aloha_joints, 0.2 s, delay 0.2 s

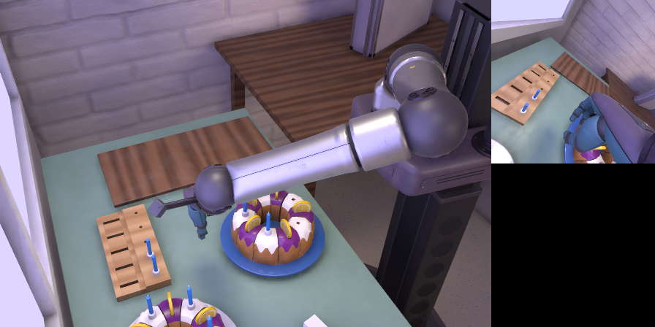R joints -60 72 -63 89 28 57 87, 546 71 146, -1 1 -100, 6 -100 -1, 10, tips 15 29 124, 15 64 126, 6 43 74, -10 40 66, -21 39 60. Torso joints 819. Base. Camera 658 795 945, -21 -73 -65, -96 29 0
[-1.047, 1.256, -1.104, 1.552, 0.497, 0.990, 1.517, 0.10, 0.015, 0.029, 0.124, 0.015, 0.064, 0.126, 0.006, 0.043, 0.074, -0.010, 0.040, 0.066, -0.021, 0.039, 0.060, 0.819, 0.000, 0.000, 0.000]

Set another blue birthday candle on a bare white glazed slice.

[-0.857, 1.374, -1.046, 1.275, 0.493, 0.911, 1.409, 0.11, 0.015, 0.029, 0.124, 0.015, 0.065, 0.126, 0.006, 0.044, 0.074, -0.010, 0.041, 0.066, -0.021, 0.039, 0.060, 0.818, 0.000, 0.000, 0.000]
